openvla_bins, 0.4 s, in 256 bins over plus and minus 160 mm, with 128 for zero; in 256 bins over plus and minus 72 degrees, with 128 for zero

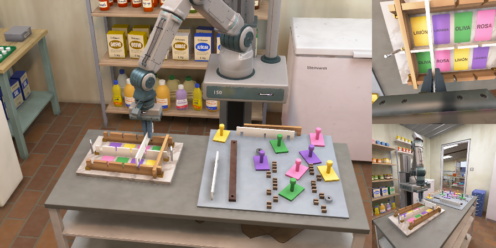R -139 37 1655, 3 84 54, -98 -7 17, 4. Base. Camera 1009, -3 -84 -54

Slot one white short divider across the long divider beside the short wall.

129 131 130 128 128 128 0 128 128 128
